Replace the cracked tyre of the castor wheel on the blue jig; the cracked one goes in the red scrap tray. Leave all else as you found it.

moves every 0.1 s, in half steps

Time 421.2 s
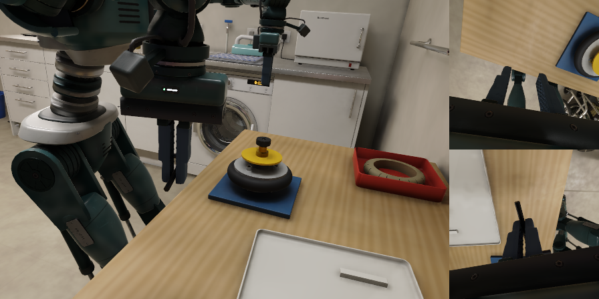C523 R492549342500600500400500506006e417486319 L532542477500600500480500402040e505482544

B500500567
B500500570
B500500567
B500500560
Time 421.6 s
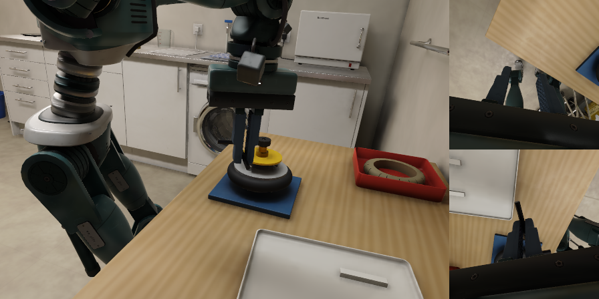C523 R514549360500600500401500486006e445486322 L525542500500600500501500400040e485482560

B500500550
B500500538
B500500523
hold
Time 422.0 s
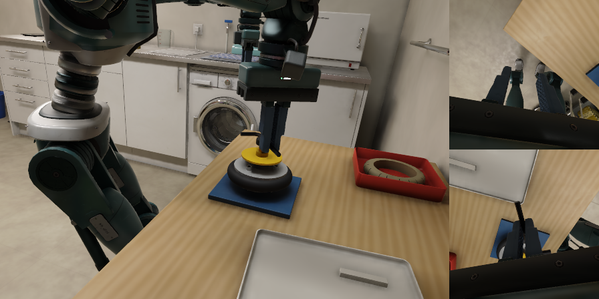C523 R523549370500600500403500476006e461486326 L520542510500600500511500401040e472482567

hold
R518508484500506500500 B500500500
R538518465500514500500
R562528446500522500500
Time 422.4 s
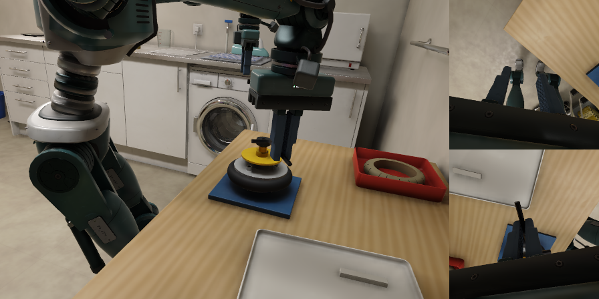C523 R528551365500600501402500483006e463487327 L520542510500600500511500401040e472482567

R578534430500528498500
R585538423498532498500
R587538421498532498500
R587540421498532498500
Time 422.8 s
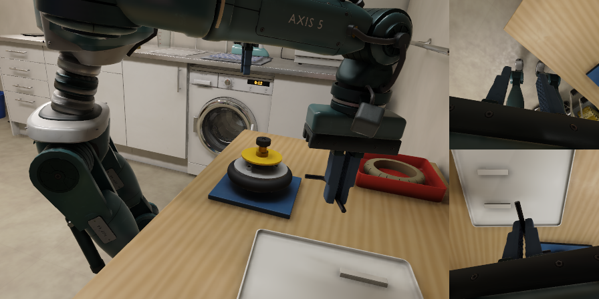C523 R547560348500600501400500506006e472496330 L520542510500600500511500401040e472482567

R585544423498532498500
R572562435498528498500
R558580450498522498500
R535578471
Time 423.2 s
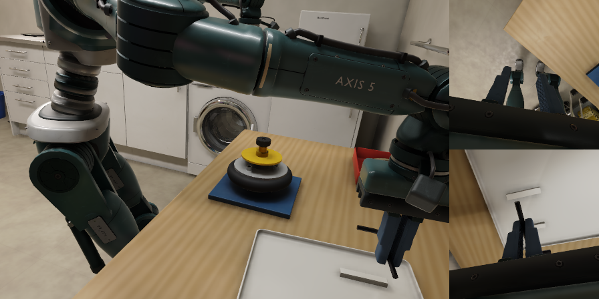C523 R561575336500600501403499525006e485507338 L520542510500600500511500401040e472482567

R513562488
R501534496
hold
hold
hold
